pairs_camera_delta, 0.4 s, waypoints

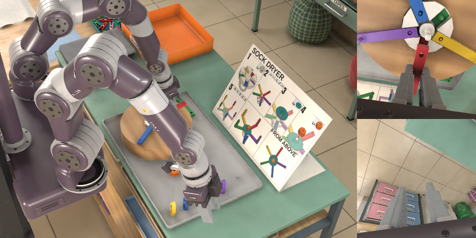R 80 228 1326, 26 74 62, 38 -67 64, 33. L -25 -44 1844, 19 62 76, -47 -62 62, 15. Base. Camera 2247, 1 -71 -71

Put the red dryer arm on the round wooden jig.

R: position x=+0 y=+1 z=+0 | L: position x=-1 y=+9 z=+13 rotation rx=+0.3 ry=+0.1 rz=-0.1 grip=-15 | base forward=+0 left=+0 turn_left=+0.0
